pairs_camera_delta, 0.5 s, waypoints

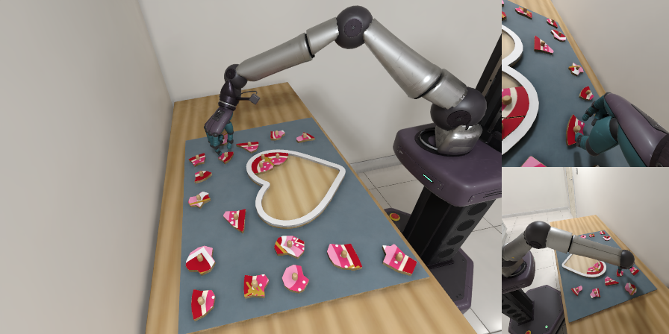R -91 -62 880, 11 76 64, -68 53 -51, 15, tips 16 26 124, 15 68 126, 7 43 74, -10 41 66, -21 39 60. Base. Camera 561, -11 -76 -64

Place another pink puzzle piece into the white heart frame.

position x=+3 y=+13 z=+11 rotation rx=+0.3 ry=+0.2 rz=+0.0 grip=-13 thumb thumb_x=-1 thumb_y=+9 thumb_z=+1 index index_x=+0 index_y=-10 index_z=+0 middle middle_x=+0 middle_y=+0 middle_z=+0 ring ring_x=+0 ring_y=+0 ring_z=+0 little little_x=+1 little_y=+0 little_z=-1 | base forward=+0 left=+0 turn_left=+0.0
